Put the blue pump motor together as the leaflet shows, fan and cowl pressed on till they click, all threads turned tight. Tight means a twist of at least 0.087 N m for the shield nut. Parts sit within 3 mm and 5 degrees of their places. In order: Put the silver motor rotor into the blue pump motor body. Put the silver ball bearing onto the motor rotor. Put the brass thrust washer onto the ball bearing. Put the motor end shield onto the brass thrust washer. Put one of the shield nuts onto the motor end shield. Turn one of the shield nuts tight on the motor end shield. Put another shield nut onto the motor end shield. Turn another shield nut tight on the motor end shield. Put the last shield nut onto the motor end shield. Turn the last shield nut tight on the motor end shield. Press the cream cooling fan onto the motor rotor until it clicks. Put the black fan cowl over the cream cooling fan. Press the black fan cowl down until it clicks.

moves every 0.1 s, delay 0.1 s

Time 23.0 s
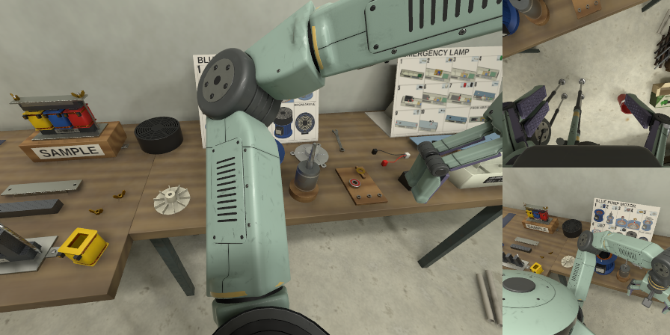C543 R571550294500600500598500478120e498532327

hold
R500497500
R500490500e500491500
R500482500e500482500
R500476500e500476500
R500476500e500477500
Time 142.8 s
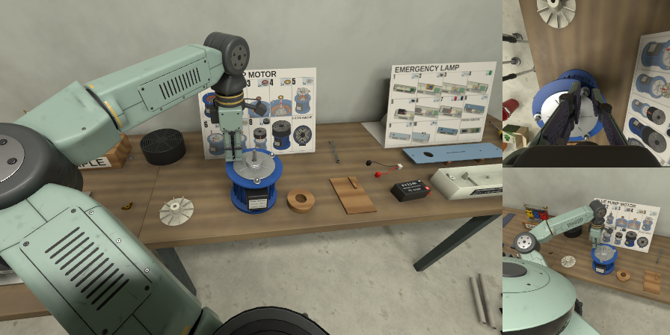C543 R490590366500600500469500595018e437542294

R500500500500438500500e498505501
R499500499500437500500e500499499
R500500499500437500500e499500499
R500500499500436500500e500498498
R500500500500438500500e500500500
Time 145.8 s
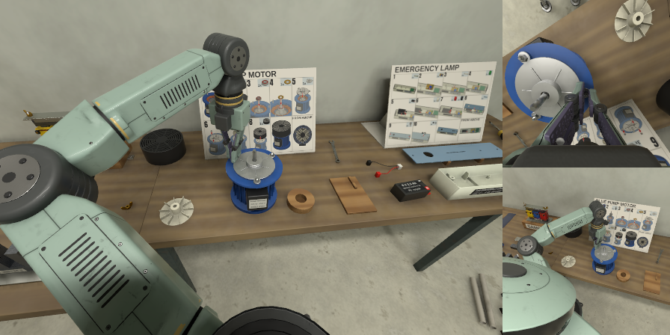C543 R490590366500600500416500555006e435551298

R501500501500560500500
R501500501500559500500e501500501
R501500501500561500500
R501500500500561500500e501496499
R501500500500559500500e500497499
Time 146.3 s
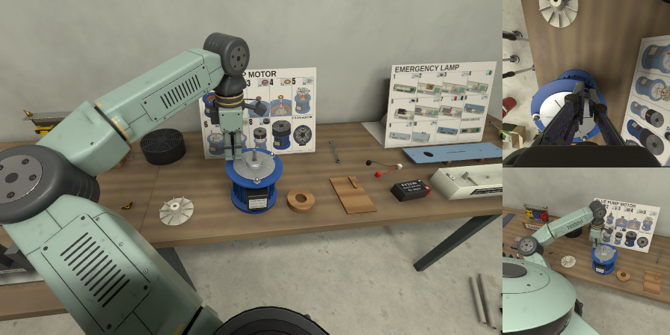C543 R490590366500600500499500600006e435551298

R501500500500558500500e500499500
R501500500500559500500e501498500
R501499500500560500500
R501499500500559500500e500500500
R501499500500556500500e500497499
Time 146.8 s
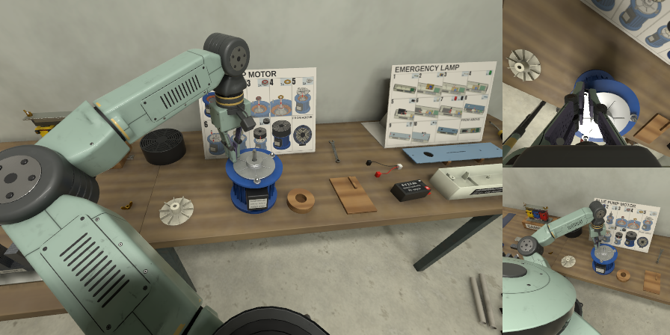C543 R490590366500600500586500550006e435551298

R501499500500539500500
R501499500500515500512
R500499501500485500500
R500499501500461500500
R499499500500447500500
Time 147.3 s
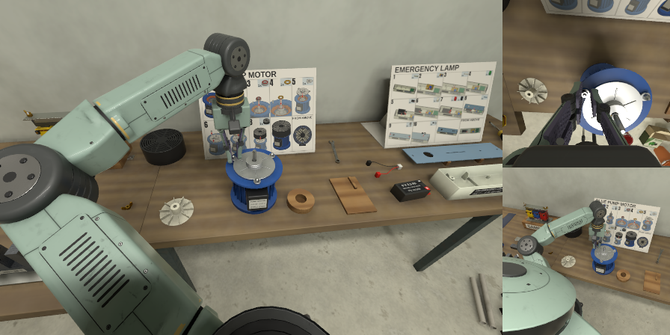C543 R490590366500600500597500524017e435551298

R500500500500440500500
R499500500500437500500e505477491
R499500500500437500500e503488495
R499499500500437500500e502494497
R500500501500438500500e500502501
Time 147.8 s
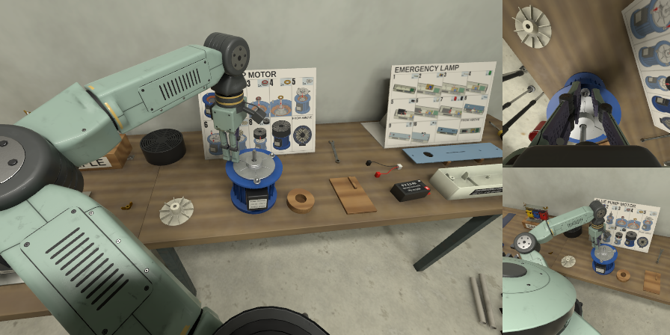C543 R490590366500600500524500597018e437542295

R499499500500438500500e500497498
R499500500500437500500e499502500
R499500499500437500500e499500499
R500500500500438500500e498504501
R500499499500437500500e500498498
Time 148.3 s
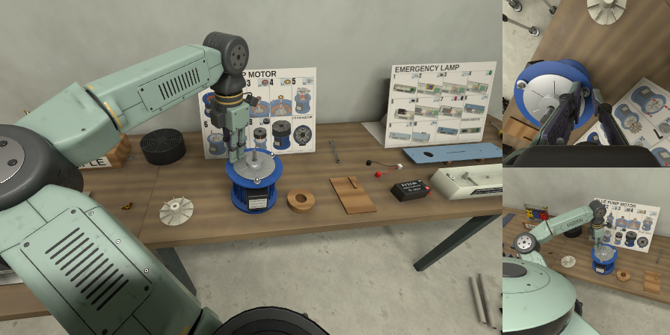C543 R490590366500600500423500564018e437542294

R500500499500439500500e500501500
R500500499500438500500e500497498
R500500500500437500500e499500499
R500500499500438500500e499502500
R500500499500438500500e499503501
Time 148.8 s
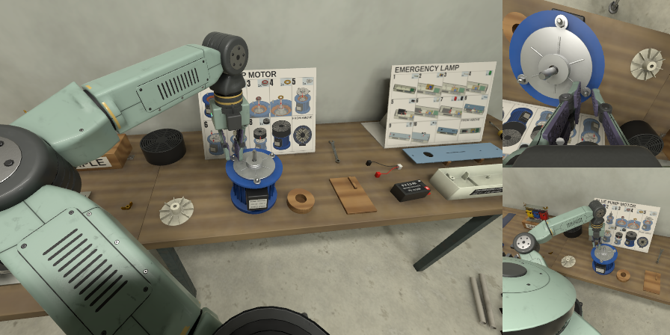C543 R490590366500600500409500458018e437542294

R500500499500438500500e500500500
R501500500500438500500e501499500
R501500500500438500500e501498500
R501500500500438500500e501498500
R501500500500442500500
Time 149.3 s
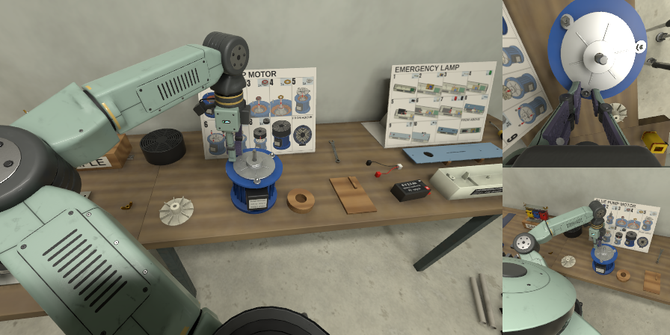C543 R490590366500600500498500400018e437542294

R500500500500450500500
R500499500500469500500e503491497
R500500500
R500501500500498500500
R500500500
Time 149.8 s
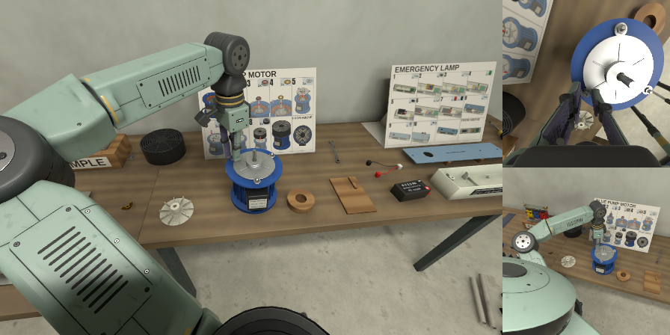C543 R490590366500600500554500416018e438538292

hold
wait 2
R500501500
R500502500500501500482
R500502500500503500500
R500501500500509500500
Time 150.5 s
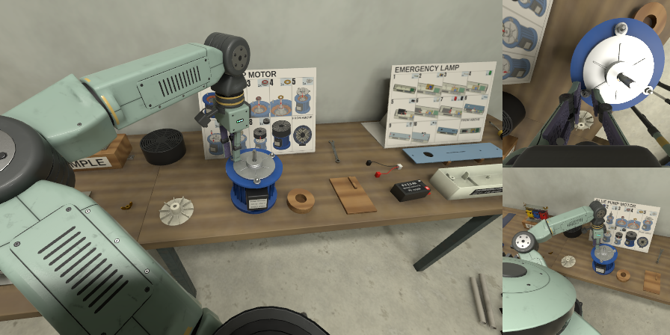C543 R490590366500600500554500416018e438538293

R500500500500527500500
R500499500500547500500
R500499500500558500500
R500499500500559500500
R500499500500559500500e496522509
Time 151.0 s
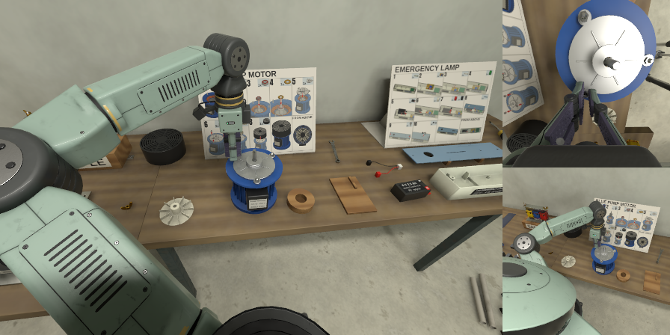C543 R490590366500600500499500400007e436544294

R500499501500559500500
R500499501500560499500e499508504
R500499501500559499500e500501501
R500499501500559500500
R501499501500560500500e501500501
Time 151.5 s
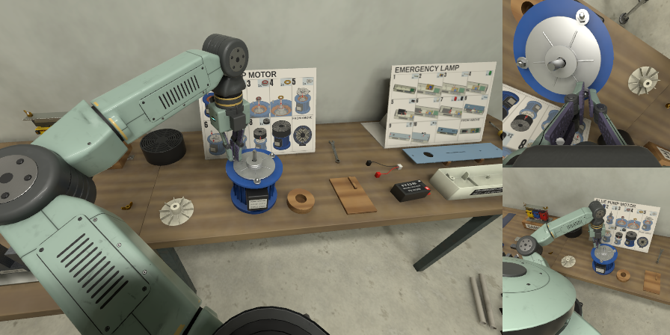C543 R490591366500600500412500453006e435551297

R501499501500560500500
R501499501500560500500e501496499
R501499501500559500500e501498500
R501500501500560500500e501495499
R501500501500560500500e501498500
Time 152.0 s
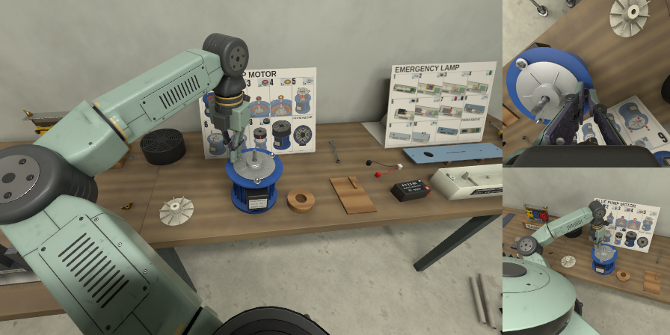C543 R490590366500600500422500563006e435551298

R501500501500561500500
R501500500500560500500e501499501
R502500500500560500500
R502500500501559500500e501494498
R501500500501560500500
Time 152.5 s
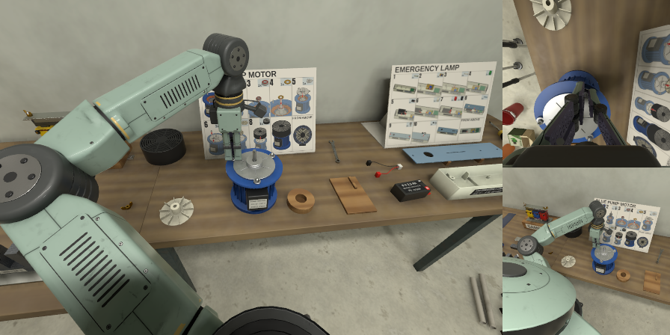C543 R490591366500600499508501600006e435552298

R501500500501559500500e499503500
R501500500501559500500e500498499
R501500500500560500500
R501500500501557500500e501494498
R501500500501539500500
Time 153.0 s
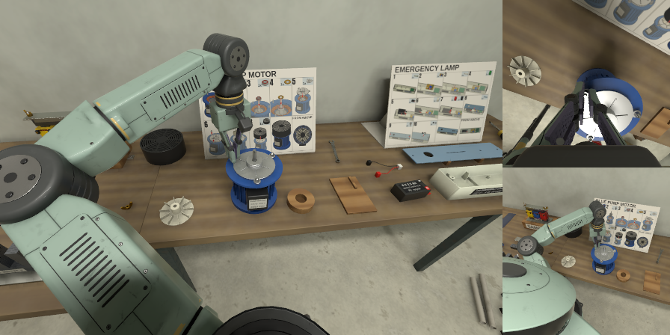C543 R490591366501600500595500531006e435551298

R501500500501515501512
R501499500500486501500
R501499501500461500500e503484494
R499500501500446500500
R498500500500441500500
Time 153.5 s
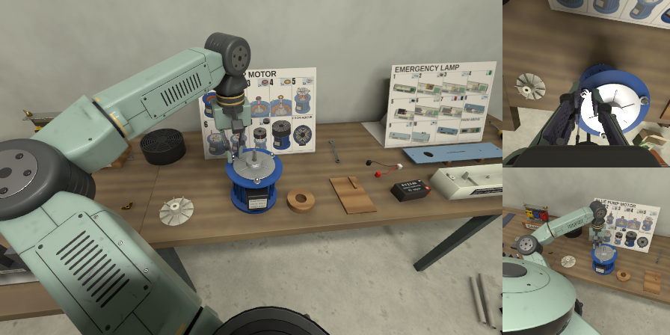C543 R491590366500600500591500542018e436545296

R499500500500438500500e502490496
R499500500500437500500e501494497
R499500500500437500500e500500500
R499500500501437500500e500499499
R500500500501439500500e499504502
